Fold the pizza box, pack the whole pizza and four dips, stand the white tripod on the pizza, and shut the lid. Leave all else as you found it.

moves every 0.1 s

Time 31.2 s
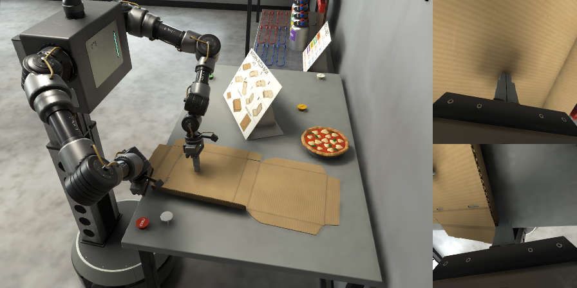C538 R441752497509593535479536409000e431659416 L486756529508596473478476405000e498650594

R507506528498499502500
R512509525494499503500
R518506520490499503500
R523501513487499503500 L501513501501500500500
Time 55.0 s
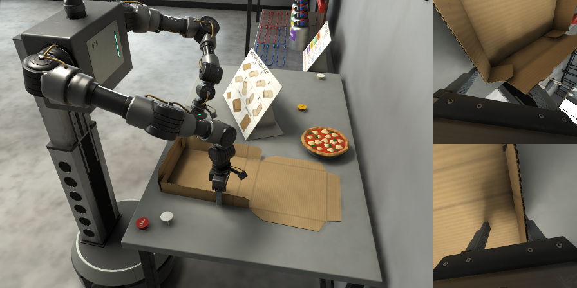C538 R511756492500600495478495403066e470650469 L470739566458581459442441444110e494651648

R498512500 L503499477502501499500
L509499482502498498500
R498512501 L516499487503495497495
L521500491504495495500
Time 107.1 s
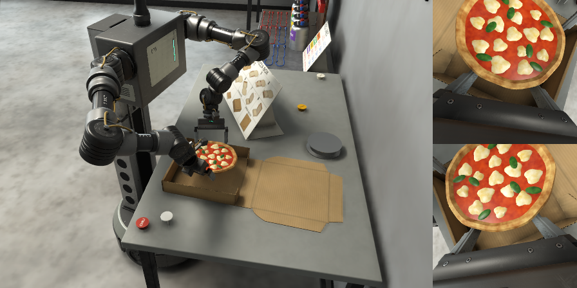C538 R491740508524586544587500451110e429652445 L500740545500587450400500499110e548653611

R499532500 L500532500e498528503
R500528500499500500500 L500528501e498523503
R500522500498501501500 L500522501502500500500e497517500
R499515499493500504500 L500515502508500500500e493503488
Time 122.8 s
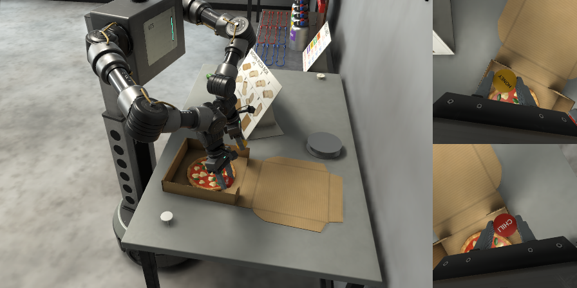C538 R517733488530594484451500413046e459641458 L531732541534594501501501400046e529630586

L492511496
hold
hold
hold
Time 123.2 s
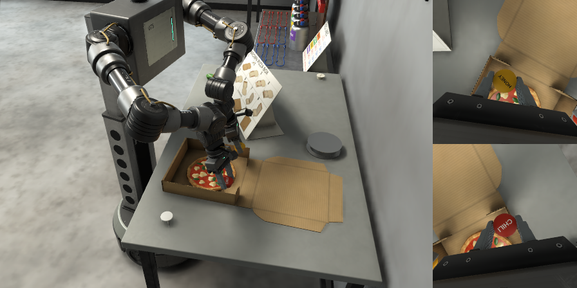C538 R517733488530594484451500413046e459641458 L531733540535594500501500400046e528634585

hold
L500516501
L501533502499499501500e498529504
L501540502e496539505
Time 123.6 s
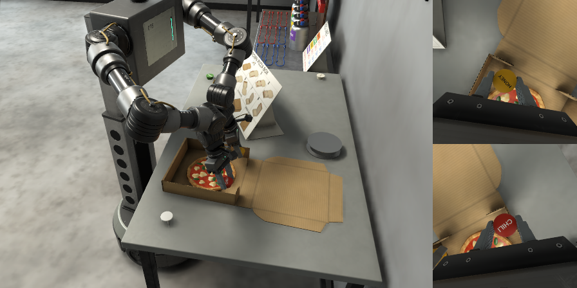C538 R517733488530594484451500413046e459641458 L531742541534594500502500400046e527640585

L501537501e494541506
L500531501e493532504
L499523501500500499511e494524505
L500512500
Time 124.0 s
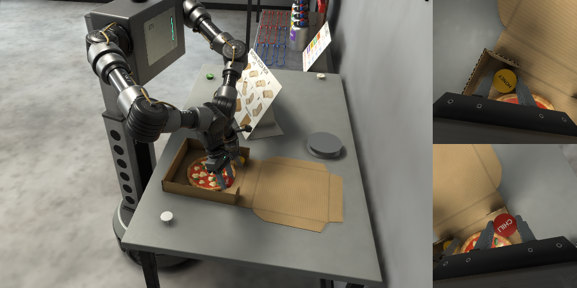C538 R517733488530594484451500413046e459641458 L531754541534594501502500400046e524653587

hold
L500500500
L500498501
L500487501
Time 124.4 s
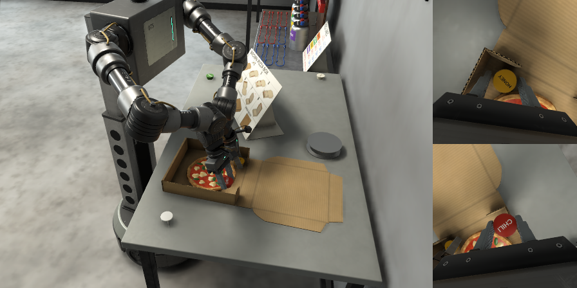C538 R517733488530594484451500413046e459641458 L531753541534594500502500400057e524655588

L500474500
L500464501
L499460503
L498459510e515465504
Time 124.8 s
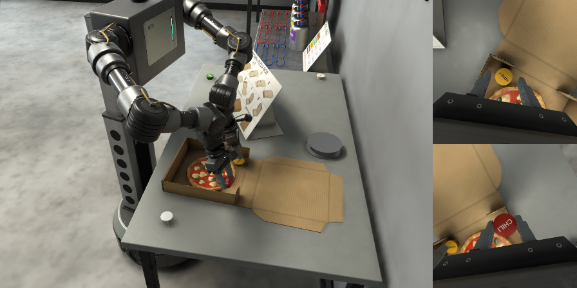C538 R517733488530594484451500413046e459641458 L531738542534594500502499400057e529646589

R501501502 L497462517e514457503
R504506513499500500500 L495464524e512450503
R507513524e520510515 L495469527e511456505
R506521523e518514516 L497480520e507472506
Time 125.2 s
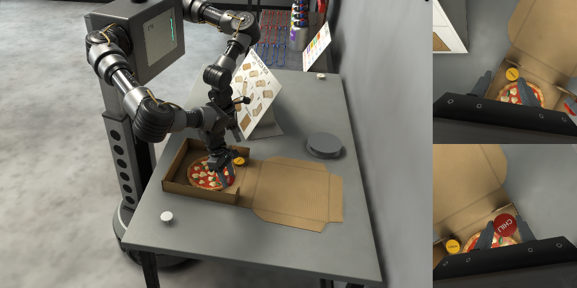C538 R519737494530594483451500413046e463644461 L529724551535594500502499400057e534627591

R505526516e510517512
R502533508e503522509
R501534501e499521506
R499529498
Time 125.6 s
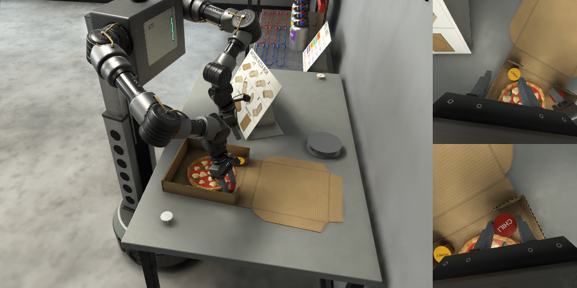C538 R520750497529594483451499413046e466652466 L529724552534594500502500400057e535625591

R499520500500500499511
R500510501
R500503501
hold
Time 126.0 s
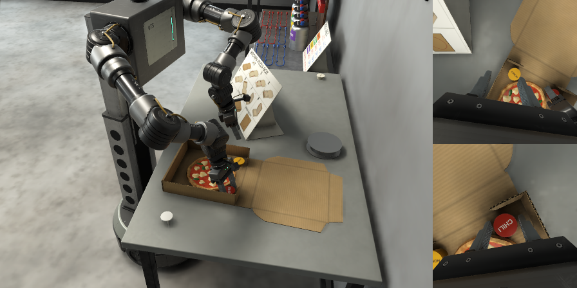C538 R520754497530594483451500413057e465656467 L529724552534594500502500400057e535625591

hold
hold
R500500500
hold
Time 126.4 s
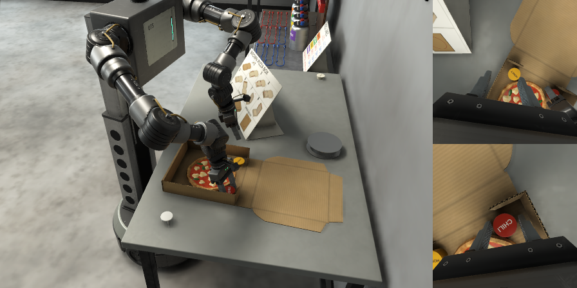C538 R520754497530594483451500413057e465656467 L529724552534594500502500400057e535625591

hold
hold
R500477500
R500453500500500500515
R498441499 L500499501
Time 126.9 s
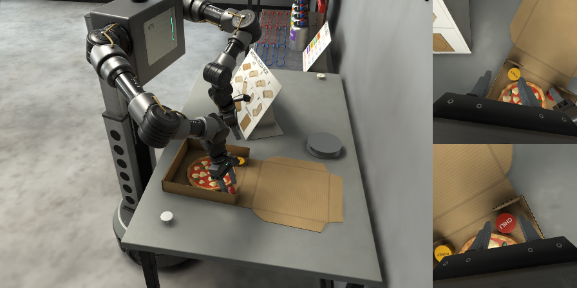C538 R520745497530594483451500413057e465650465 L529724552534594500502500400057e535625591

R494444498500501501500e501463490
R490444496500503501500e500459490
R487444494500504500500e498454491
R483446493500504500500e497443492
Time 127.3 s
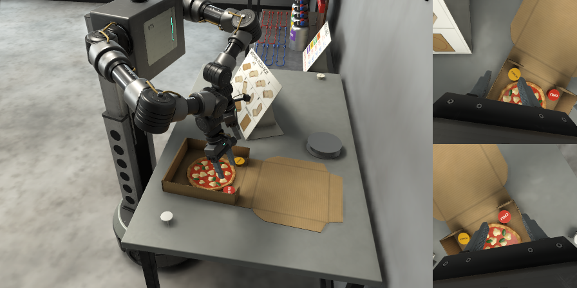C538 R516722495530594482448500414072e465634460 L529724552534594500502500400057e535625591

R481446492500505501500e498433498
R480446492500505501500e492434499
R479446492500505501500e486437501
R479445491500506501500e480443501
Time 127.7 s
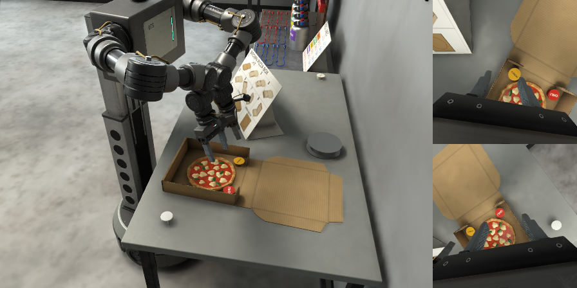C538 R508699492529594480443500418072e461607459 L529724552534594500502500400057e535625591

R479446491500506501500e476446503
R480446492500505501500e471447504
R481450493500505501500e470456503
R488468496e480475502
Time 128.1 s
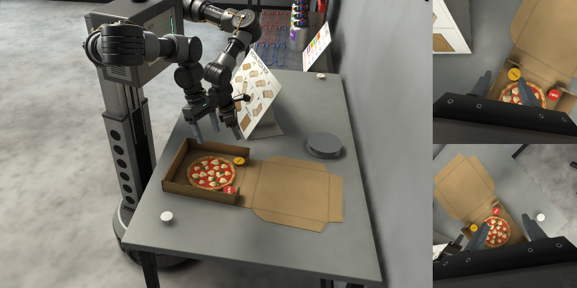C538 R500678488527594478437500423072e449586460 L529724552534594500502500400057e535625591

R495487498
R500498499
hold
hold
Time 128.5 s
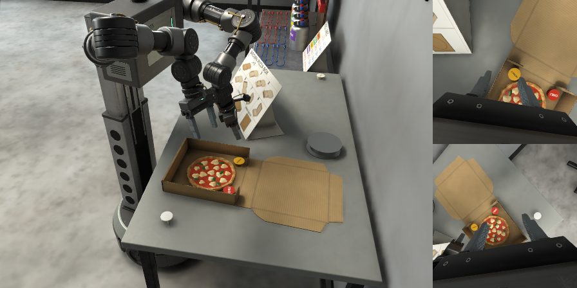C538 R499675488526594478436500423072e447584460 L529724552534594500502500400057e535625591

hold
hold
R499499501
hold
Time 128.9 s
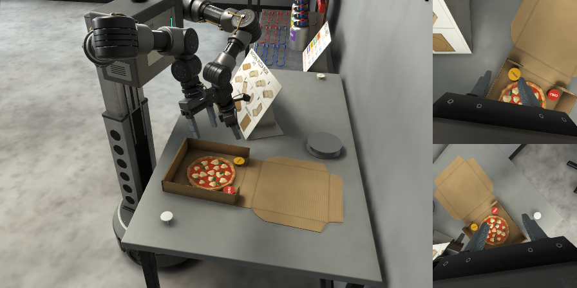C538 R499674488526594478436500423072e447584460 L529724552534594500502500400057e535625591

hold
hold
hold
B498500503
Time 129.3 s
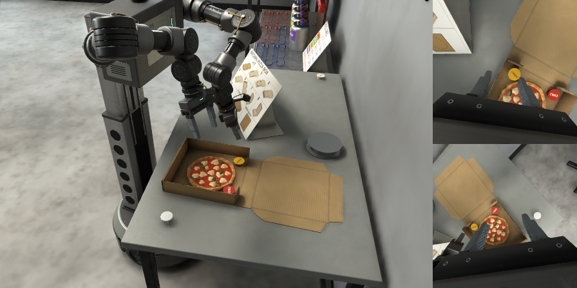C538 R499674488526594478436500423072e447584460 L529724552534594500502500400057e535625591

B491500511
B481500524
R499498503 B470499536
L497498504 B461498547
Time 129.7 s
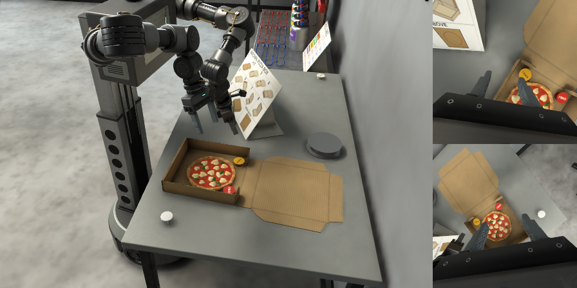C538 R500675498528594481443500418072e450584465 L524724564534594504510500401057e528625602

B453498557
L499499503 B447497564
R499500500 B442496571
B439496574
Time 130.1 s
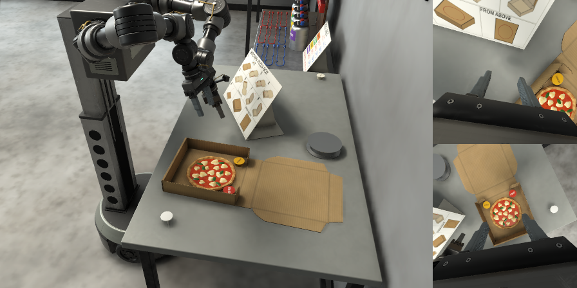C538 R497674525531594486461500408072e455584481 L507724595533594510530500405057e506625630

B438496574
R499499500 B439496575
B440496574
B444496568
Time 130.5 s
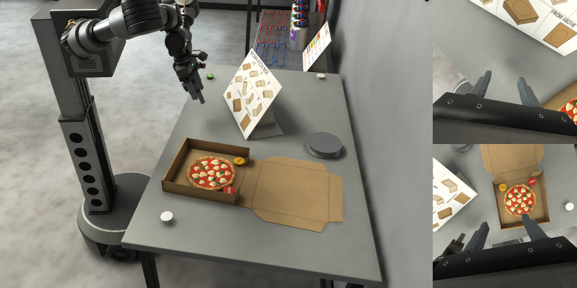C538 R487674552534594493482500402072e457584500 L482724623530594517551500414057e472625657

B449497561
B457497552
R501501498 L501500498 B465498541
B474499530
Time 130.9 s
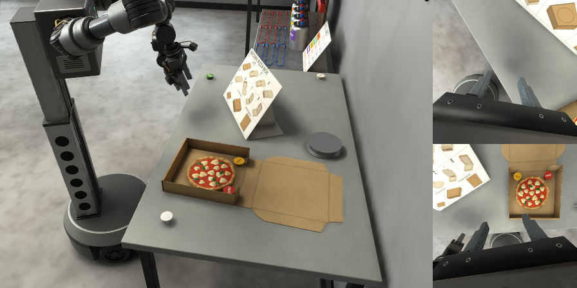C538 R477674569534594499497500400072e455584514 L461723637527594521563499423057e445625671

R502502498 B484499518
L502501499 B495499508
B504499506
R503501499 B513499514
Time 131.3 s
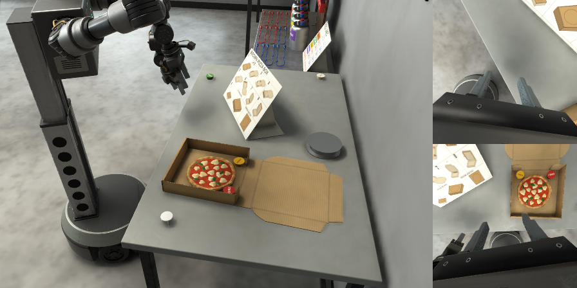C538 R477674571534594500500500400072e455584517 L460723639526594522565500424057e439625673

L502501500 B521500526
R502501503 L502501502 B528500537
R502501505 B535501545
L501501503 B542502552
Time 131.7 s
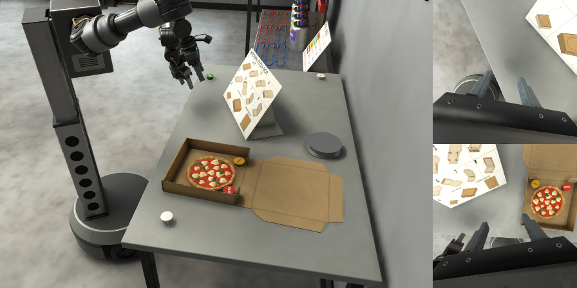C538 R493674589534594503510500401072e474584530 L469724655524594525573500431057e444625685

B548502558
R501500501 B554503564
L501501502 B558504570
R501500503 B562505575
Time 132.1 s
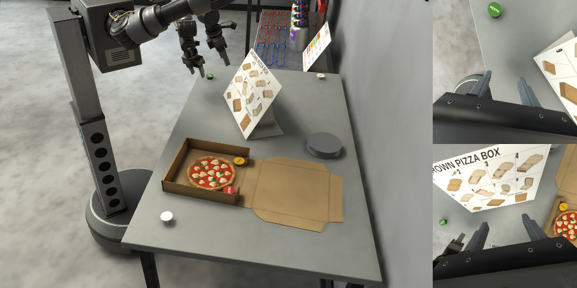C538 R518674627533594510529500404072e508584564 L481724687518594529585500447057e451625710

B566505577
B569505578
B570506581
B571506582
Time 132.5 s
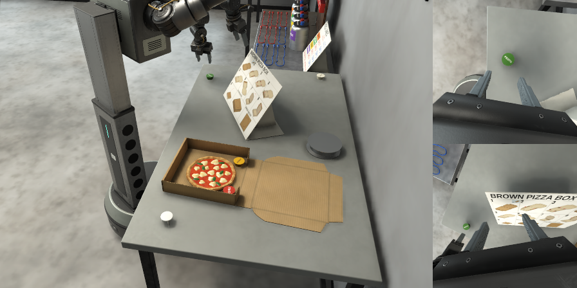C538 R537675680529594518552500414072e543584615 L487724729511594533595500469057e452625744

B570506579
B570506578
R497499501 B567506575
B565505572
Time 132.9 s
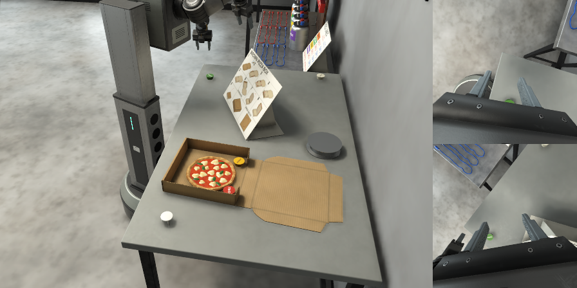C538 R543675735524594524571500429072e564584674 L482724771503594534600500493057e445625777

B560505566
B556504562
B551504555
R499498497 B545503549
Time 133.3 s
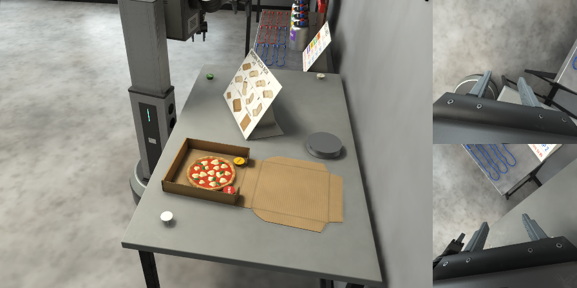C538 R539675779519594528583500444072e571584725 L472724802496594534599500511057e434625802

L499499498 B538502540
B530502532
B522502525
R500499496 B515501516
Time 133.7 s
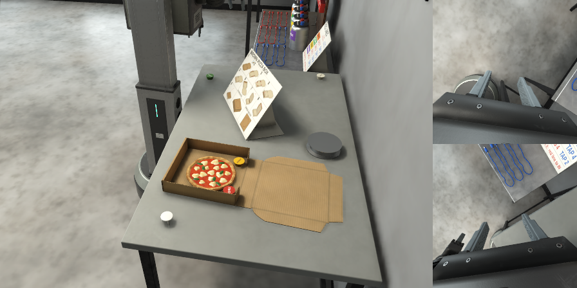C538 R533675800517594529587500451072e570584753 L465724818493594533598500521057e426625815

R501499496 L501498497 B507501507
hold
R501499497
hold
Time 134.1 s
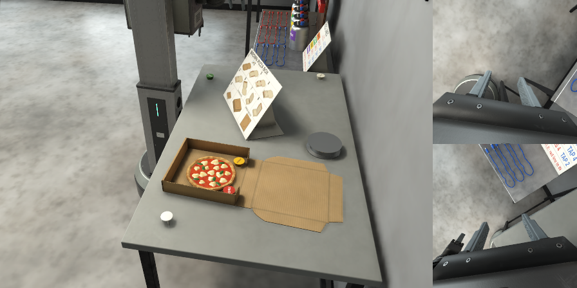C538 R534674800517594530588500452072e571584755 L466724818493594534598500521057e426625816

hold
hold
hold
hold
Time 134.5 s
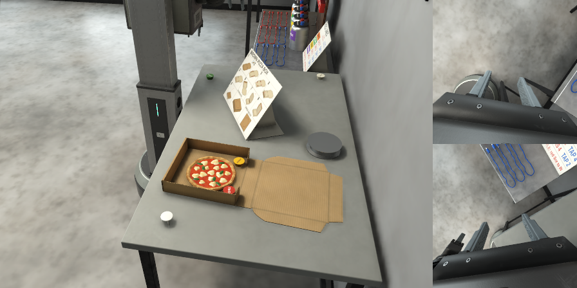C538 R533674801517594530588500452072e571584756 L465724818493594533598500521057e425625816

hold
R521509488500504500500 B500500500
R541519479500508500500
R551525473500510501500
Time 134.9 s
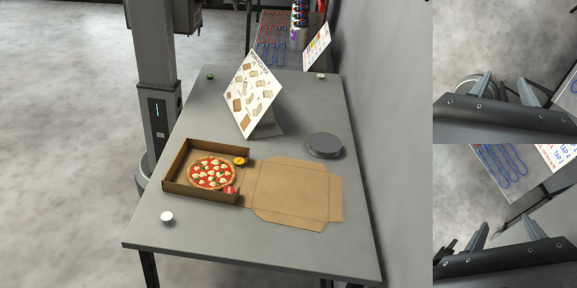C538 R544679796519594528584500446072e577589750 L464724818493594534598500521057e425625816

R553524472500510500500e532528457
R552524472500510500500e528527454
R549523473500510500500
R549523473500510499500
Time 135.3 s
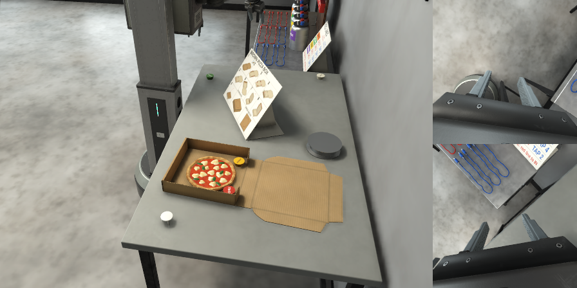C538 R566690785522594525575500434072e590601731 L465724818493594534598500521057e425625816

R550523473500510499500
R551523473500510499500
R552524473501511500500
R551523473501511500500
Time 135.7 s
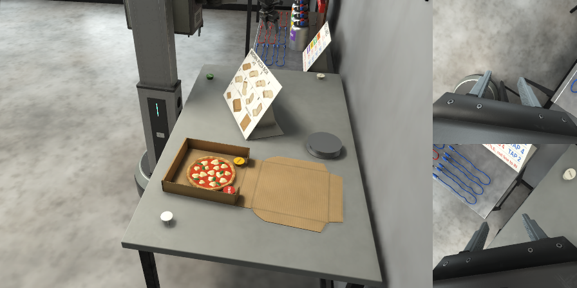C538 R588700773525594522564501423072e596615710 L465724818493594534598500521057e425625816

R550523473500510499500
R549523474500510499500
R551523474500510499500
R551523474500510500500
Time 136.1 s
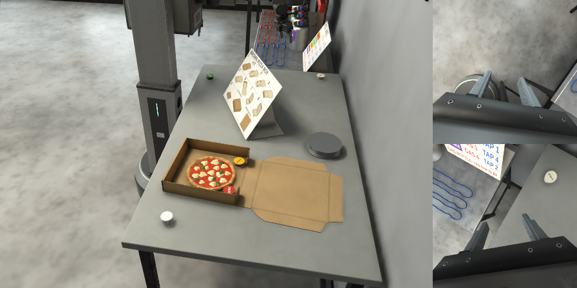C538 R609710762529594518553500415072e596624694 L465724818493594534598500521057e425625816

R551523474500510500500
R551522474501510499500
R551522475501510499500
R551522475500510499500
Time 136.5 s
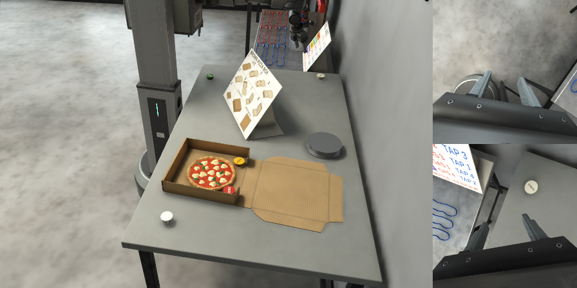C538 R631720751531594513540500408072e595628688 L465724818493594534598500521057e425625816

R551522475500510499500
R551523475501510499500
R550523476501510499500e502505521
R551523476500510499500
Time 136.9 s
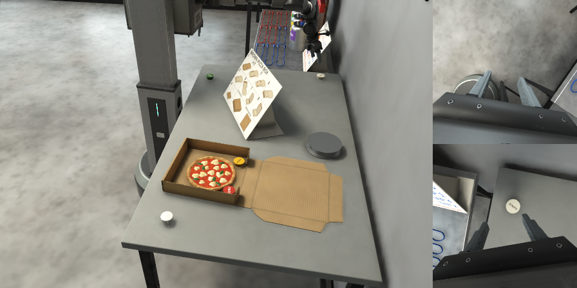C538 R652730740533594509525500403072e596628694 L465724818493594534598500521057e425625816

R547522478500509500500e501517534
R530522488501506500500
R513527495
R502527503
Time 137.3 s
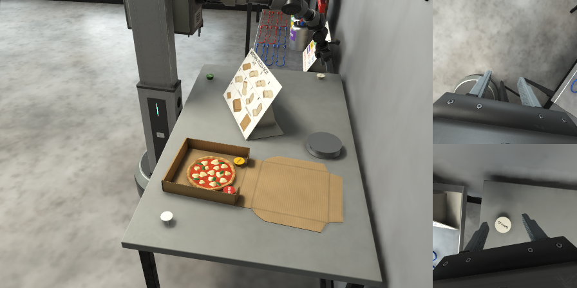C538 R664740734533594506518500402072e596635705 L465724818493594534598500521057e425625816

R499524505
R499515503
hold
R499500501
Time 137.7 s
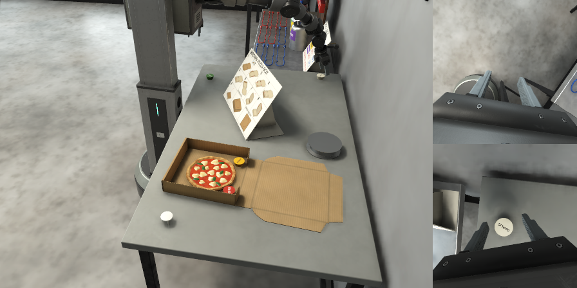C538 R663745735533594507519500402072e595640709 L465724818493594534598500521057e425625816

hold
hold
hold
R500500501
R500501502
